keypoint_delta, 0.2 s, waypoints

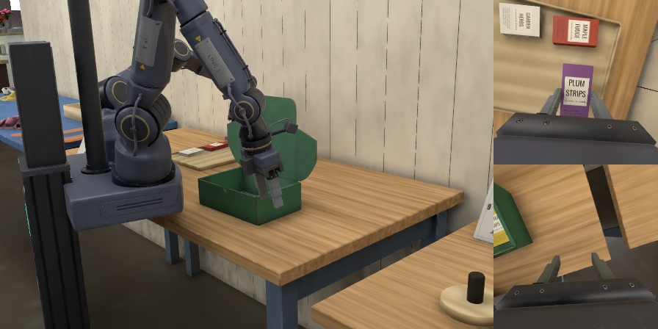R 38 404 1169, 19 98 9, 43 0 -90, 60. L -47 460 2088, -15 98 14, 69 0 73, 54. Base. Camera 531, -1 27 96, 100 4 0

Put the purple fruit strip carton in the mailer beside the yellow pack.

R500501498501499502501500503 L474453430513501491501500521 B500501500
